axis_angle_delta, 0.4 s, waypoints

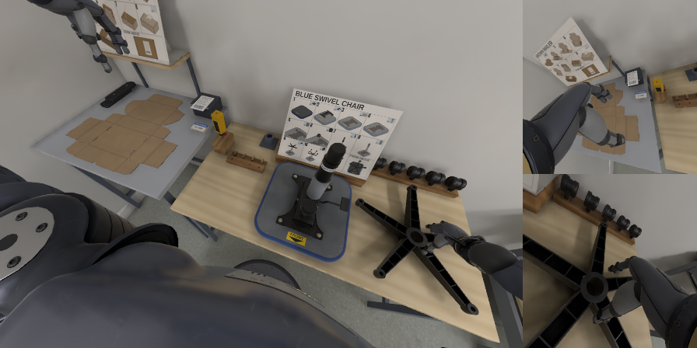R 466 -479 83, 0 0 -100, 95 -32 0, 94, tips 15 -9 124, 23 99 126, 6 102 126, -10 40 66, -21 39 60. L 429 528 532, 0 0 -100, -91 -42 0, 78, tips 15 0 124, 24 -93 126, 6 -93 125, -10 -40 66, -21 -39 59. Base. Head 21 57. Camera 116 25 729, 51 20 -84, 36 -93 0

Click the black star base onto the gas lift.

right position: 0.8 0.0 -2.6; thumb: 0.0 0.0 0.1; index: 0.0 0.4 -0.1; middle: 0.0 0.0 0.0; ring: 0.0 0.0 0.0; little: 0.0 0.0 0.0
left position: 0.0 0.0 0.0; gripper: 7.8; thumb: 0.0 0.1 0.0; index: 0.0 0.0 0.0; middle: 0.0 0.0 0.0; ring: 0.0 0.0 0.0; little: 0.0 0.0 0.0
base: 0.0 0.0 0.0
head: -0.2 -0.1
